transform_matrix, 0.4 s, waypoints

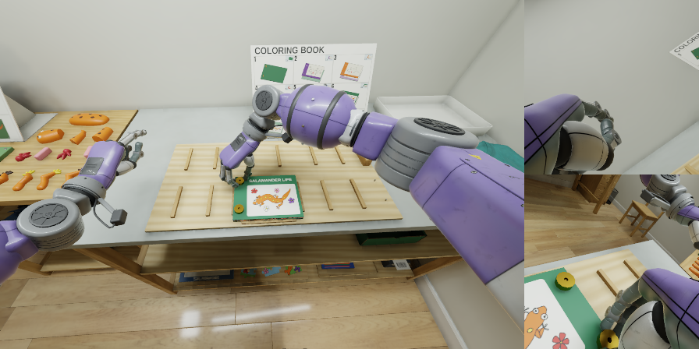R 520 37 42, 0 -1 -100, -42 91 0, 17, tips 15 31 124, 24 63 125, 6 63 125, -10 41 62. L 552 293 114, 75 -8 -66, -66 7 -75, 0, tips 33 -78 95, 29 -110 121, 5 -40 64, -10 -38 59. Base. Head -3 49. Camera 178 -5 458, 65 -4 -76, -6 -100 0
right matrix: -0.908 -0.419 -0.002 0.520 -0.419 0.908 -0.005 0.037 0.004 -0.004 -1.000 0.042; gripper: 0.017; thumb: 0.015 0.031 0.124; index: 0.024 0.063 0.125; middle: 0.006 0.063 0.125; ring: -0.010 0.041 0.062
left matrix: -0.105 -0.658 0.745 0.552 -0.994 0.071 -0.077 0.293 -0.002 -0.749 -0.662 0.114; gripper: 0.000; thumb: 0.033 -0.078 0.095; index: 0.029 -0.110 0.121; middle: 0.005 -0.040 0.064; ring: -0.010 -0.038 0.059
base: 0.000 0.000 0.000
head: -0.060 0.862

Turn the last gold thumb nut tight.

right matrix: -0.949 0.316 -0.001 0.520 0.316 0.949 -0.001 0.037 0.001 -0.001 -1.000 0.042; gripper: 0.003; thumb: 0.016 0.044 0.121; index: 0.023 0.056 0.123; middle: 0.006 0.058 0.123; ring: -0.010 0.041 0.057
left matrix: -0.105 -0.659 0.745 0.552 -0.995 0.069 -0.078 0.293 0.000 -0.749 -0.662 0.113; thumb: 0.032 -0.078 0.095
base: 0.000 0.000 -0.001
head: -0.062 0.862
